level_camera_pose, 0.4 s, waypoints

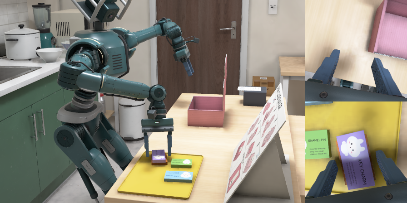R 7 577 1387, 2 94 -35, -100 1 -2, 66. L 175 428 2040, 37 93 -8, -20 0 -98, 55. Base. Camera 609, -1 27 96, 100 2 0
R502644597502594465400501498066 L544607760537593492480500402055 B500500500

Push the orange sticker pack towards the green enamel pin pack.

R502647597
